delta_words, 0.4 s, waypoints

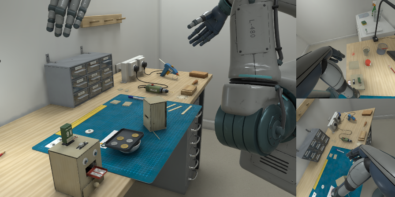R 156 97 945, -85 51 -15, 16 50 85, 93, tips 15 -10 122, 21 103 119, 4 105 123, -13 105 119, -28 101 98. L -188 33 569, -31 94 12, 4 -12 99, 93, tips 15 10 122, 21 -103 119, 4 -105 123, -13 -106 119, -28 -102 98. Camera 453, -1 35 94, 100 1 0

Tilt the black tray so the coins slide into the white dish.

R right 0 L left 9 down 74 away 15 tipnear 10 cw 14 tipright 12
